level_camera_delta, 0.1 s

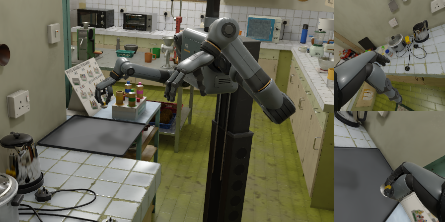R -299 639 1914, -1 100 0, -95 -1 -30, 7, tips 16 32 123, 24 55 124, 6 57 125, -13 41 57. L 76 334 1119, 0 100 0, 92 0 38, 96, tips 17 13 122, 29 -106 123, 6 -107 125, -18 -107 121. Base. Camera 791, 2 33 94, 100 -5 0

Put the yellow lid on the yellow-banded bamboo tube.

R510481549500508500493t501516495i499493498m500492497r500501499 L500500500 B500500500
